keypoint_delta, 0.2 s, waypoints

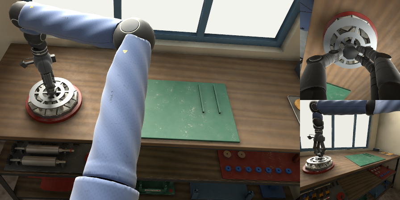R -381 863 837, 1 100 0, -40 1 92, 34, tips 0 -31 177, 15 27 178, -15 25 178. Base. Camera 986, 6 74 67, 100 -7 0

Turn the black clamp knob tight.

R500500500505499496495500502t500498500i500502500m500502500 B500500500
